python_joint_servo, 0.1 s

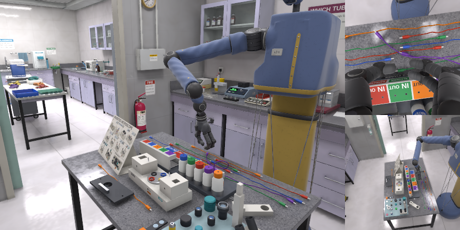R joints 71 52 -100 113 -73 -11 78, 550 -281 118, -17 6 -98, 33 94 0, 28, tips 0 -26 159, 15 24 160, -15 24 160. Torso joints 918. Base. Camera 1671 472 690, -71 -65 -27, -67 74 -1
arm.servo_j([1.234, 0.912, -1.746, 1.971, -1.271, -0.186, 1.362])
arm.gripper.move(0.028)
arm.move_thumb(0.000, -0.026, 0.159)
arm.move_index(0.015, 0.024, 0.160)
arm.move_middle(-0.015, 0.024, 0.160)
torso.move(0.918)
base.move(0.000, 0.000, 0.000)

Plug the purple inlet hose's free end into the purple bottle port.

arm.servo_j([1.277, 0.913, -1.838, 2.034, -1.234, -0.298, 1.151])
arm.move_index(0.015, 0.025, 0.160)
arm.move_middle(-0.015, 0.025, 0.160)
torso.move(0.917)
